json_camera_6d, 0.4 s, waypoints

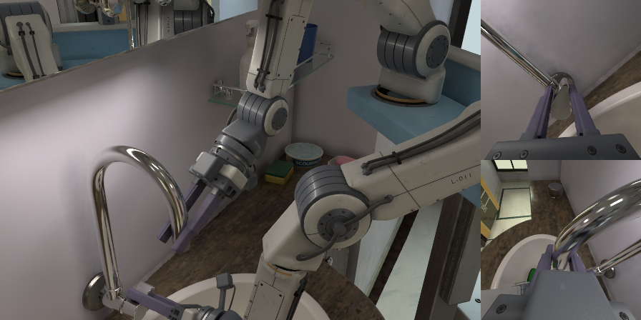R -101 118 677, -56 80 -20, -70 -33 63, 26. L -187 252 849, -87 -23 44, 38 27 89, 29. Camera 1551, 0 -88 -47
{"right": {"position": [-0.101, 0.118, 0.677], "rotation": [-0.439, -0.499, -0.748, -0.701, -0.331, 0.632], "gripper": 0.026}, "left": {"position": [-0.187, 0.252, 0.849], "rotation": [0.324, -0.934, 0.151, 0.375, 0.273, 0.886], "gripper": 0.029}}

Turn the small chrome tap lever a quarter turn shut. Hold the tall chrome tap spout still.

{"right": {"position": [-0.100, 0.118, 0.677], "rotation": [-0.436, -0.491, -0.754, -0.703, -0.337, 0.626], "gripper": 0.000}, "left": {"position": [-0.192, 0.249, 0.839], "rotation": [0.169, -0.969, -0.179, 0.465, -0.081, 0.881], "gripper": 0.000}}
